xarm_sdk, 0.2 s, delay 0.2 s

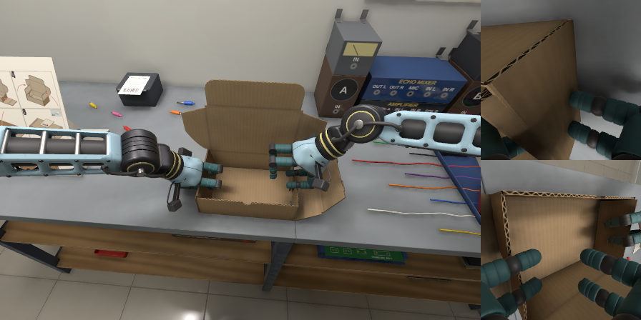R 455 -60 73, 1 61 -79, 0 79 61, 36, tips 19 -26 110, 19 26 111, -19 26 110, -19 -29 113. L 465 108 22, 33 -44 -83, 19 90 -40, 16, tips 19 15 106, 19 -18 108, -19 -14 107, -19 15 107. Base. Head 4 50. Camera 129 5 515, 64 4 -76, 7 -100 0
right.set_servo_cartesian([454.9, -59.9, 72.6, 142.3, 0.1, 179.5])
right.set_gripper_position(276)
right.move_thumb(18.7, -26.2, 110.5)
right.move_index(18.6, 26.3, 110.6)
right.move_middle(-18.6, 26.1, 110.4)
right.move_ring(-18.6, -28.7, 112.8)
left.set_servo_cartesian([464.8, 108.3, 22.3, -154.3, 22.4, 178.4])
left.set_gripper_position(122)
left.move_thumb(18.5, 14.6, 106.5)
left.move_index(18.6, -17.7, 107.6)
left.move_middle(-18.6, -14.1, 107.2)
left.move_ring(-18.6, 14.9, 106.9)
base.move(0.0, 0.0, 0.0)
head.move(3.9, 49.8)

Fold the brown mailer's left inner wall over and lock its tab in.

right.set_servo_cartesian([455.0, -58.9, 65.9, 140.5, -2.1, 178.6])
right.set_gripper_position(280)
right.move_thumb(18.8, -26.1, 110.4)
right.move_index(18.6, 26.5, 110.7)
right.move_middle(-18.6, 26.4, 110.5)
right.move_ring(-18.6, -34.7, 113.0)
left.set_servo_cartesian([464.8, 112.1, 26.4, -150.1, 28.0, 177.8])
left.set_gripper_position(42)
left.move_thumb(18.5, 15.3, 107.5)
left.move_index(18.6, -16.1, 106.5)
left.move_middle(-18.6, -12.6, 106.9)
left.move_ring(-18.6, 13.8, 107.2)
base.move(0.1, -0.1, 0.0)
